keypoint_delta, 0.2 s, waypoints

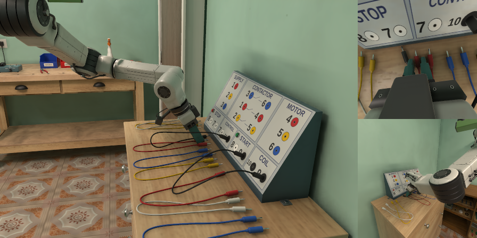R 73 433 1023, 48 87 12, 24 0 -97, 20. Base. Camera 451, 0 33 94, 100 -1 0

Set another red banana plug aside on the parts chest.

R501500500505501481496501520
